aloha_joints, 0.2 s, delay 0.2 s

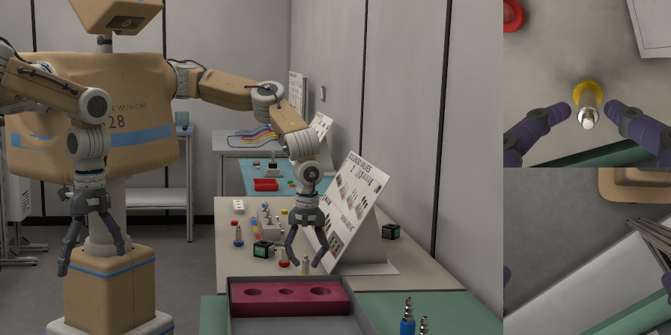R joints 111 47 -124 130 -67 -1 79, 298 -304 1017, 1 0 -100, 0 100 0, 126, tips 0 -74 146, 0 74 147. L joints 83 10 -121 50 -61 14 -22, 481 228 899, 0 0 -100, 93 36 0, 28, tips 0 23 146, 0 -22 146. Torso joints 627. Base. Camera 1217 -1086 1426, -56 81 -19, 82 57 1
[1.457, 0.168, -2.107, 0.878, -1.057, 0.245, -0.392, 0.22, 0.000, 0.023, 0.146, 0.000, -0.022, 0.146, 1.937, 0.815, -2.163, 2.262, -1.167, -0.020, 1.370, 1.00, 0.000, -0.074, 0.146, 0.000, 0.074, 0.147, 0.627, 0.000, 0.000, 0.000]

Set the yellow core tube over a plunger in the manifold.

[1.437, 0.162, -2.113, 0.859, -1.040, 0.240, -0.397, 0.26, 0.000, 0.024, 0.146, 0.000, -0.024, 0.147, 1.937, 0.815, -2.163, 2.262, -1.167, -0.020, 1.371, 1.00, 0.000, -0.074, 0.146, 0.000, 0.074, 0.147, 0.627, 0.000, 0.000, 0.000]
